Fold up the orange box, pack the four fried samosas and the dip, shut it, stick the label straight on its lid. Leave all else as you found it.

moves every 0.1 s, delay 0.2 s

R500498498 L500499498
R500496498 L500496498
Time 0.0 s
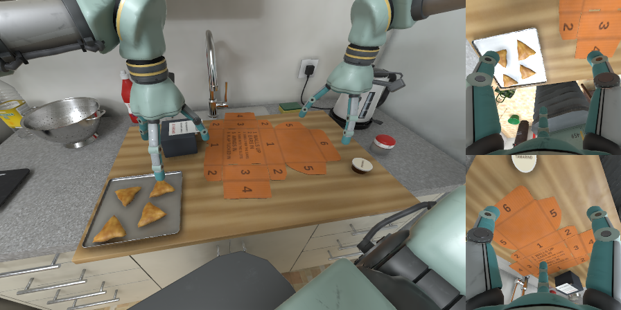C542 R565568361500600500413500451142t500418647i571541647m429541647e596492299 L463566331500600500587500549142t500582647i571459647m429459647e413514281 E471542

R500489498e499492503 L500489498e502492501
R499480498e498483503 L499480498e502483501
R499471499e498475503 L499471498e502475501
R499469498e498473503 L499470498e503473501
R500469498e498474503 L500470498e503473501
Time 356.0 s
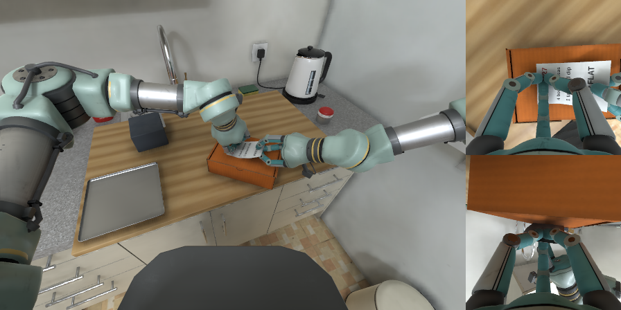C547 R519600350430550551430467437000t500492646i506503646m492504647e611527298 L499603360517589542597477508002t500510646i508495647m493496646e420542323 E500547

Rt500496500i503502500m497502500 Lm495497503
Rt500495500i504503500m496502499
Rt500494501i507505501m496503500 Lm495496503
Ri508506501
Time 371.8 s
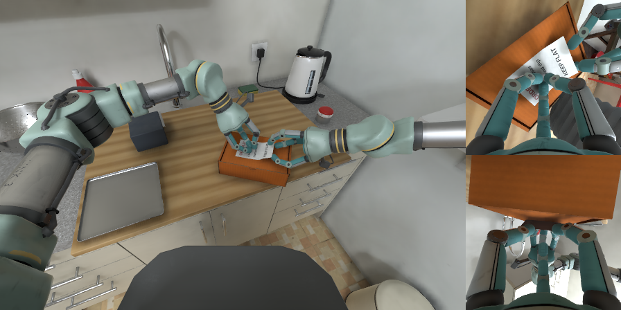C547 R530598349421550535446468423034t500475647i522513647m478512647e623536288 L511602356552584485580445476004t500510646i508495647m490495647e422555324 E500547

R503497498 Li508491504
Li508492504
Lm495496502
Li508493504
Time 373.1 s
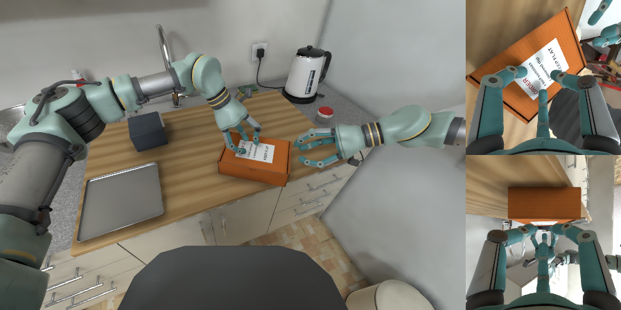C547 R548599346418554521453458422034t500475647i522513647m478512647e630539278 L509599356551585490582448477040t500522646i530481648m476486647e420552323 E500547

R487512503 L498508500
R487505502 L499506499i498502500
L499503498
hold
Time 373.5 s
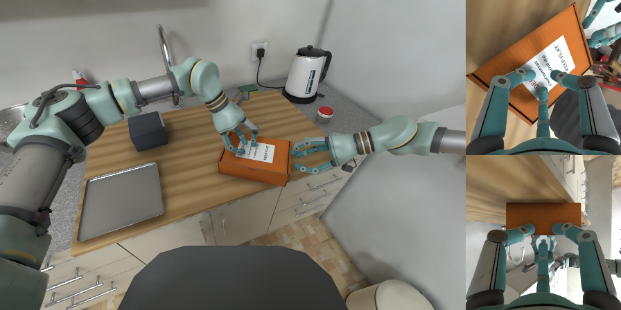C547 R546606347418554521453458422034t500475647i522513647m478512647e629544280 L508601356551586490583448477028t500522646i519488646m480489647e419553323 E500547

L500501498
R499499499 L500499498
L501493498i500498500
L504488497m500498500
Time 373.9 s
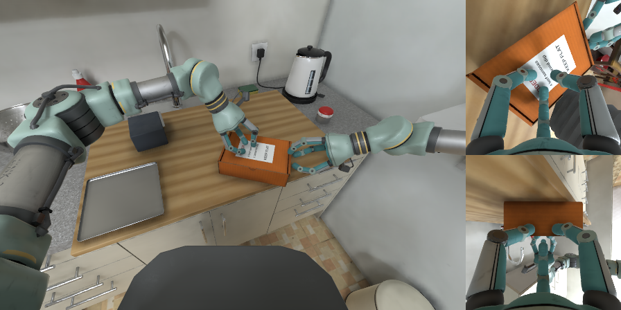C547 R545606347418554521453458422034t500475647i522513647m478512647e629544281 L508602357551586490583449477026t500522646i519490646m481490646e419554323 E500547

L516487494m500499500
L527492491
L526502491
L516509494i500501500
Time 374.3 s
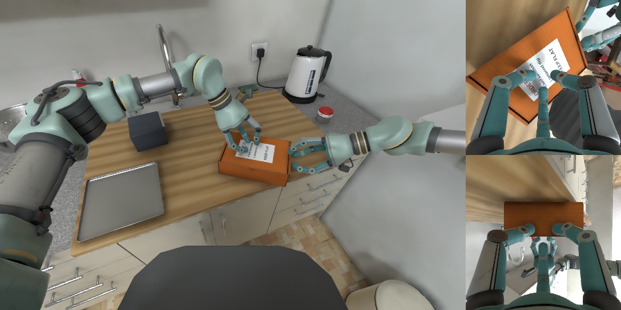C547 R545606347418554521453458422034t500475647i522513647m478512647e629544281 L511599355551586490583448477027t500522646i519488646m481489646e420552323 E500547

L505511497
L499508499
hold
Li500499500
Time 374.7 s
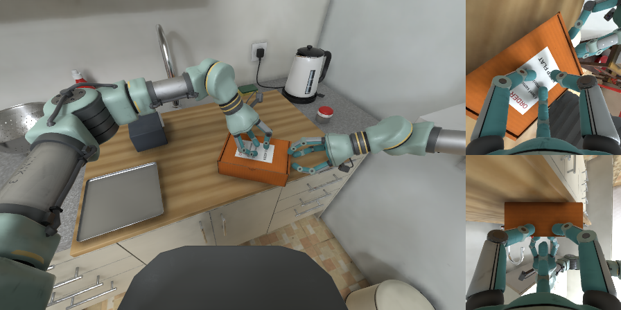C547 R545606347418554521453458422034t500475647i522513647m478512647e628544281 L517602354551586490583449477027t500522646i519489646m481489646e425553324 E500547

L499500499
L499498499m499498501
L500493499i500497501m499497501
L503487498
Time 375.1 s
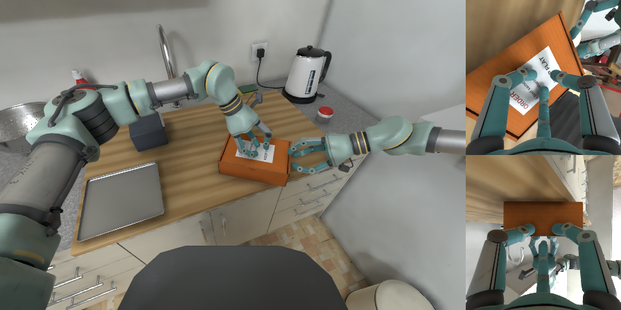C547 R545606347418554521453458422034t500475647i522513647m478512647e629544281 L517602354551586490582448477026t500522646i519490646m482490646e426554325 E500547

L515487494i500499500
L527492491i500501500m500501500
L527502491m500501500
L517509494
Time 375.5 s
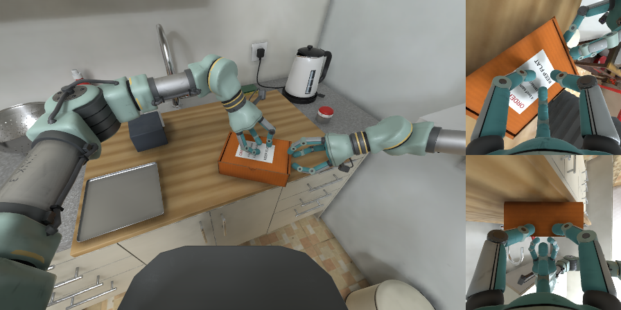C547 R545606347418554521453458422034t500475647i522513647m478512647e629544281 L520599353551586490583448477028t500522646i519488647m481488647e427552325 E500547

L505511497
L499507499
L498503499
hold
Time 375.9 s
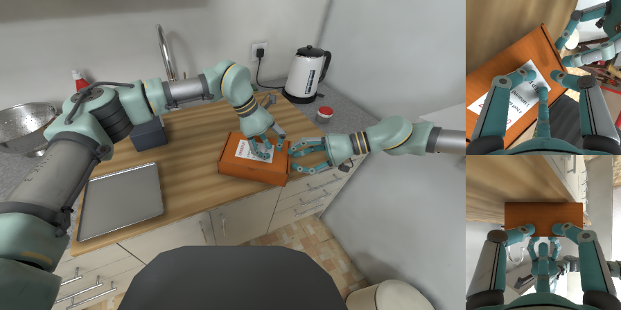C547 R545606347418554521453458422034t500475647i522513647m478512647e628544281 L526602352551586490583449477027t500522646i519489647m481490646e433553325 E500547

Li500498500
Lm500497500
Li500497500
Lm500496501
L499502498i501497501
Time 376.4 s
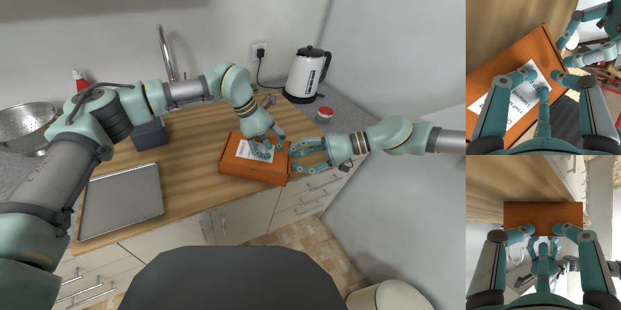C547 R545606347418554521453458422034t500475647i522513647m478512647e629544281 L526602352551586490583448477026t500522646i519491646m481491646e433554326 E500547

L499503498i501496501
hold
Lm500496501
Li500496502m499495502
L499502499
L498495499i500495502
L495488499m499494502
L483486502i501496501
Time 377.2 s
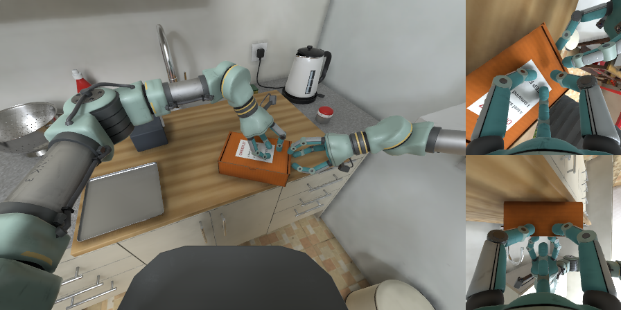C547 R545606347418554521453458422034t500475647i522513647m478512647e629544282 L526602352551586490582448477026t500522646i519490646m481490646e433554326 E500547

L471490505i501501500m500501500
L472502505i500503499m500503499
L482511502
L493513500m500502499
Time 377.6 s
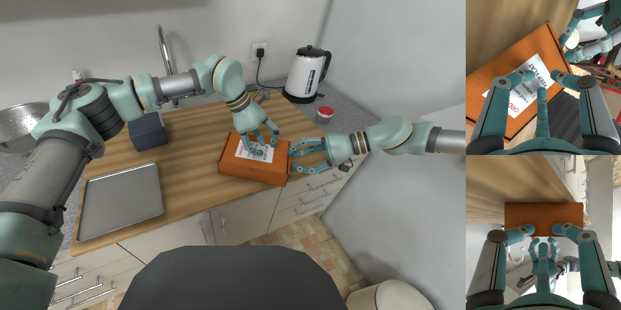C547 R545606347418554521453458422034t500475647i522513647m478512647e628544281 L520599353551586490583449477030t500522646i519487648m480486648e429551325 E500547

L498510499
hold
L500504499
L500503499
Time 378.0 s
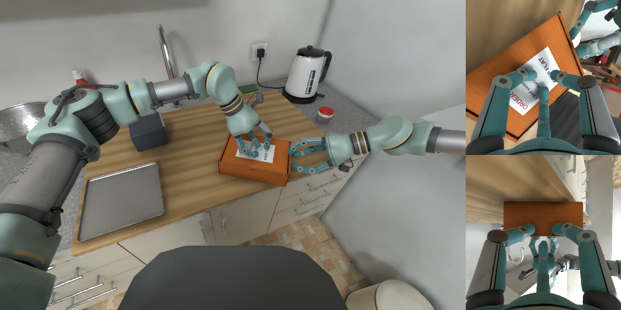C547 R545606347418554521453458422034t500475647i522513647m478512647e629544281 L517602354551586490582448477026t500522646i518491646m481491646e426554325 E500547

L500500499i501497501m500497501
L500492499
L499482498i502496502m499496502
L495465498
L487452496i501500500m499500500
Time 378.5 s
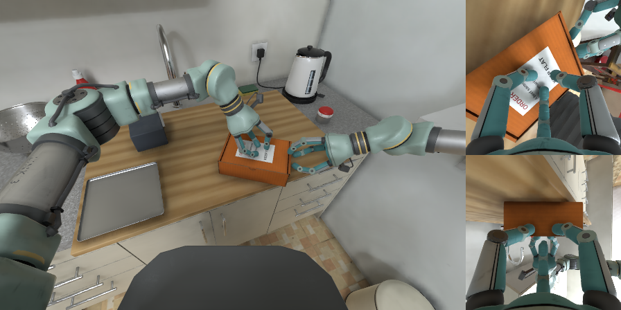C547 R545606347418554521453458422034t500475647i522513647m478512647e629544281 L517602354551586490583449477026t500522646i518490646m481490646e426553325 E500547

L470448493i500501499
L454452489m500501499
L441459487
L437464487
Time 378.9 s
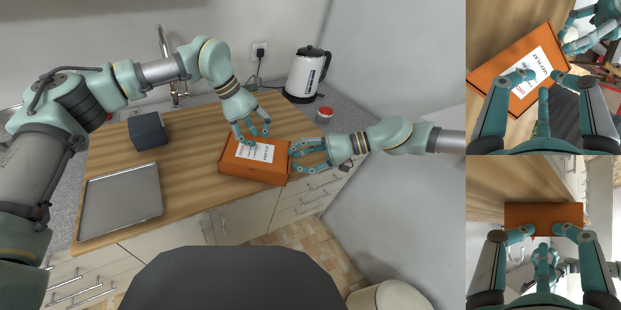C547 R545606347418554521453458422034t500475647i522513647m478512647e628544281 L513587353551586490583449477028t500522646i520488647m481488647e422544323 E500547

L439467487
L444470488
L454475489
L464481491
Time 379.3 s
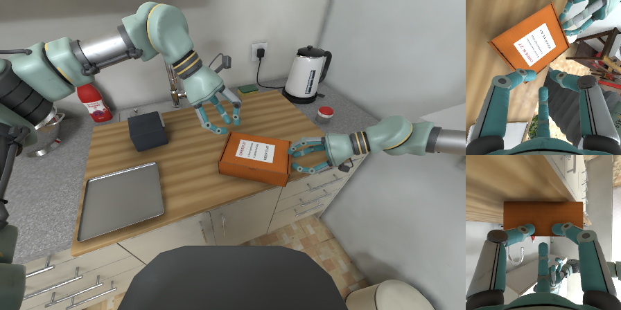C547 R545606347418554521453458422034t500475647i522513647m478512647e629544281 L492574349551585491582448477028t500522646i519489646m481489646e404537316 E500547

L478489494
hold
hold
hold
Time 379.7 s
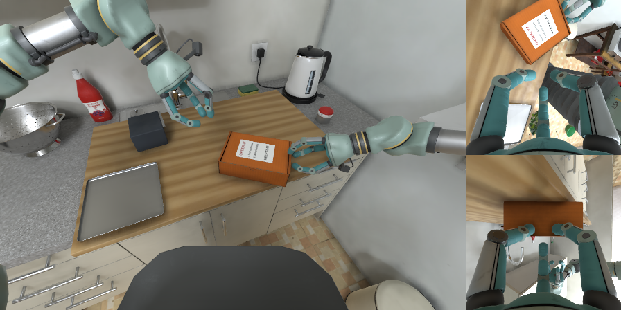C547 R545606347418554521453458422034t500475647i522513647m478512647e629544281 L478566346551585490582448477028t500522646i519489646m481489646e394534310 E500547

L500499499
hold
R495498499
R491499500
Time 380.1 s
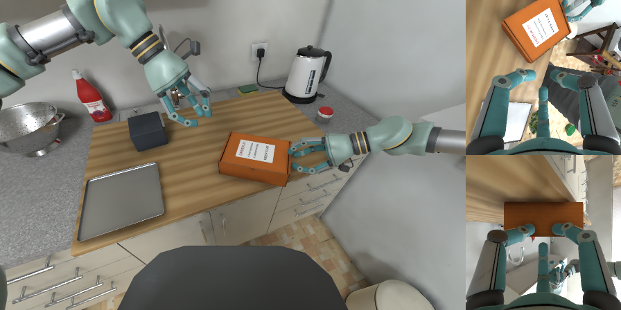C547 R545606347418554521453458422034t500475647i522513647m478512647e629544281 L477566346551586490582448477028t500522646i519489646m481489646e393534309 E500547

R486499502
R484499503
R481499504
R479499503
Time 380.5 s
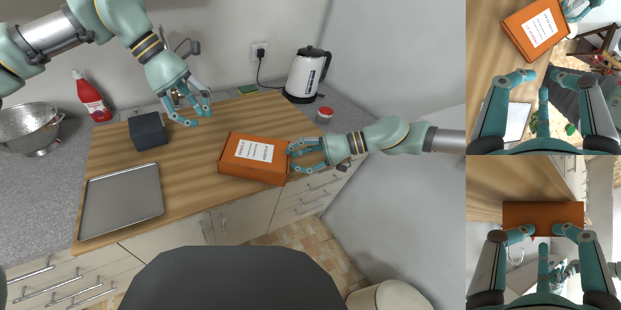C547 R543606348418554521453458422034t500475647i522513647m478512647e628544283 L477566346551586490583448477028t500522646i519489646m481489646e393534310 E500547

R477499504
R477498504
R478498504
R481498503
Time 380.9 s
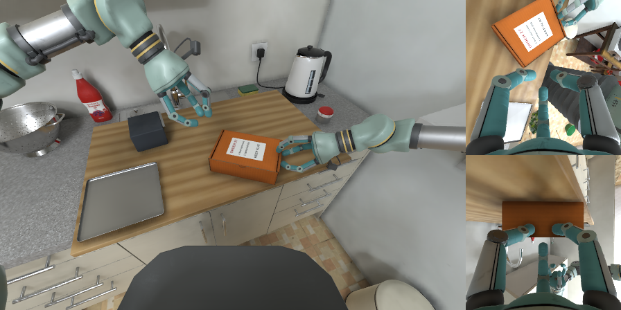C547 R536606349418554521453458422034t500475647i522513647m478512647e624544288 L477566346551586490583448477028t500522646i519489646m481489646e394534310 E500547

R484498502
R488499501
R493499501
R497499500
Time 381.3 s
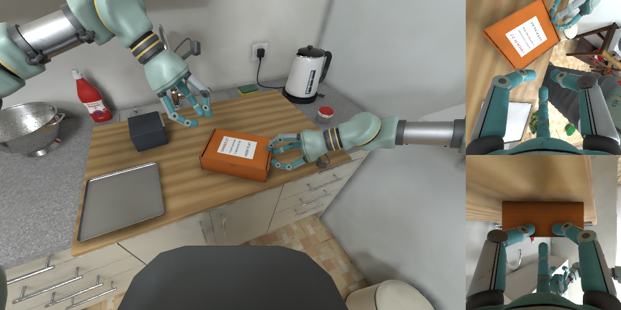C547 R529606351418554521453458422034t500475647i522512647m478512647e621543293 L477566346551586490583448477028t500522646i519489646m481489646e394534309 E500547

hold
hold
R513495495
R527491492
R539479489
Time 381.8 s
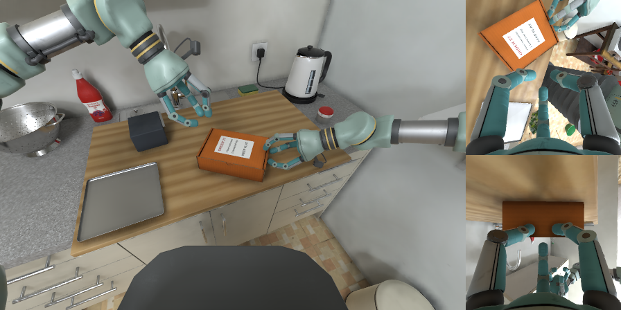C547 R527606352418554521453458422034t500475647i522513647m478512647e620543294 L477566346551586490583448477028t500522646i519489646m481489646e394534310 E500547

R541467488500500500500
R536455489
R529449491e515487472
R522450493e511492478
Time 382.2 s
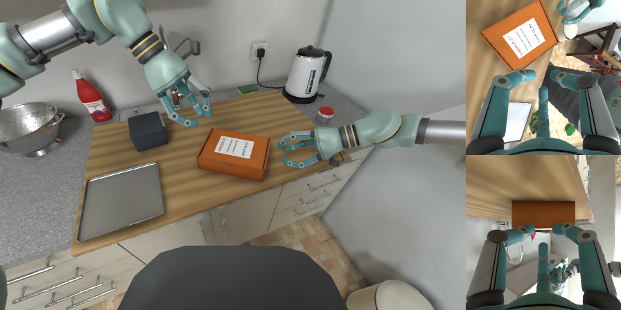C547 R539600349418554521453458422034t500475647i522513647m478512647e627540284 L477566346551586490582448477028t500522646i519489646m481489646e393534309 E500547

R519455494e508495483
R515462495
R512469496
R506481497
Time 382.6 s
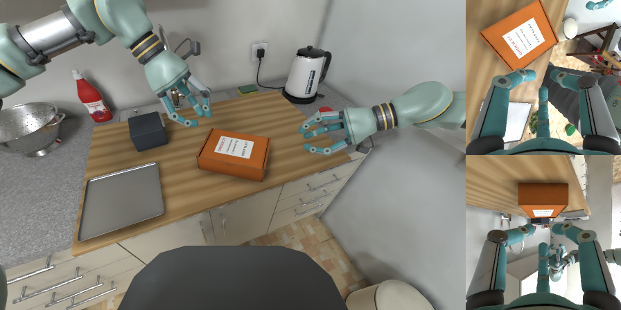C547 R549583346418554521453458423034t500475647i522513647m478512647e632537274 L477567346551586490583448477028t500522646i519489646m481489646e394534310 E500547

hold
hold
hold
hold
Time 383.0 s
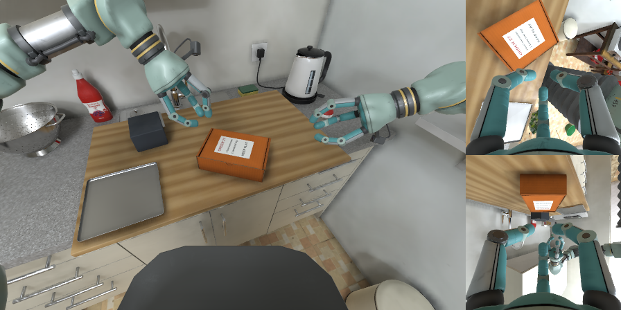C547 R552575345418554521453458423034t500475647i522513647m478512647e633535271 L477567346551586490583448477028t500522646i519489646m481489646e393534310 E500547

hold
R499498498
hold
hold
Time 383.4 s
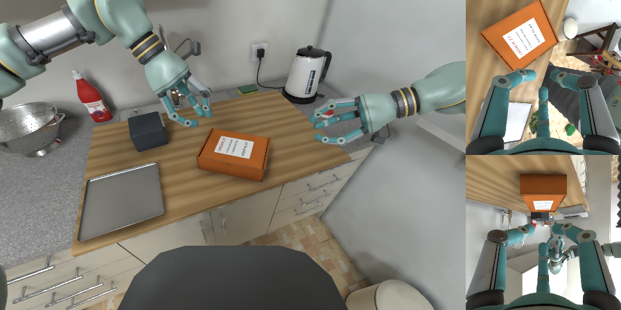C547 R552575345418554521453458423034t500475647i522513647m478512647e633535271 L477567346551586490583448477028t500522646i519489646m481489646e394534310 E500547

hold
hold
hold
hold
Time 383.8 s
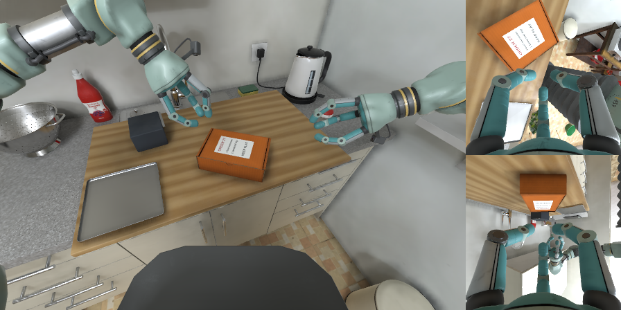C547 R552575345418554521453458423034t500475647i522513647m478512647e633535271 L477567346551586490583448477028t500522646i519489646m481489646e393534310 E500547

done
